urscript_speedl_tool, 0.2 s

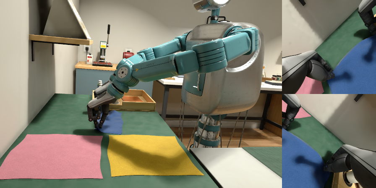R -153 309 958, 5 100 -3, -99 5 -11, 0, tips 15 43 125, 16 55 126, 6 44 64. L -134 310 764, 4 100 4, 99 -4 11, 0, tips 15 -40 125, 16 -54 126, 6 -43 67. Base. Camera 1131, 2 22 97, 100 -9 0

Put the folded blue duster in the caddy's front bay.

speedl(in_tool([0.003, -0.019, -0.043, -0.02, -0.03, 0.04]), a=5) # right
rq_move(255) # right
set_thumb([0.000, 0.000, 0.000]) # right
set_index([0.000, 0.000, 0.000]) # right
set_middle([0.000, 0.005, -0.004]) # right
speedl(in_tool([-0.001, 0.019, -0.044, 0.00, 0.00, 0.04]), a=5) # left
rq_move(255) # left
set_thumb([0.000, 0.000, 0.000]) # left
set_index([0.000, 0.000, 0.000]) # left
set_middle([0.000, 0.000, -0.009]) # left
set_base([0.000, 0.000, 0.00])
